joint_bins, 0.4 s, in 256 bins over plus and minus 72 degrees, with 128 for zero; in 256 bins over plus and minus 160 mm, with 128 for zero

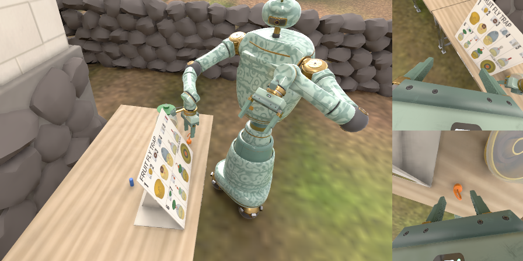R joints 73 14 -77 73 101 -108 -81, 532 -61 876, 0 1 -100, -13 -99 -1, 58. L joints 75 63 -48 130 96 -114 -83, 499 289 1139, 68 3 -74, 5 -100 1, 110. Torso joints 337. Base. Camera 1105 699 1631, -50 -61 -62, -80 60 5

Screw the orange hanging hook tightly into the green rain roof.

120 124 127 119 116 139 118 135 128 128 128 128 128 128 128 255 128 128 128 128
